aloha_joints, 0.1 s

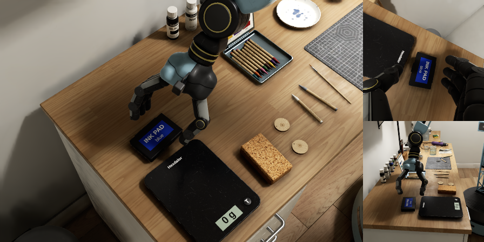R joints 16 66 21 73 22 21 -6, 987 43 86, 42 37 -83, 86 -46 23, 94, tips 0 -60 176, 30 58 178, 0 57 178, -30 57 178. Torso joints 559. Camera 910 557 895, 4 -54 -84, -100 -6 0
[0.282, 1.158, 0.363, 1.279, 0.376, 0.369, -0.102, 0.62, 0.000, -0.060, 0.176, 0.030, 0.058, 0.178, 0.000, 0.057, 0.178, -0.030, 0.057, 0.178, 0.559]

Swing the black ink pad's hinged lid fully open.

[0.287, 1.168, 0.369, 1.275, 0.375, 0.361, -0.110, 0.62, 0.000, -0.060, 0.176, 0.030, 0.058, 0.178, 0.000, 0.058, 0.178, -0.030, 0.058, 0.178, 0.559]
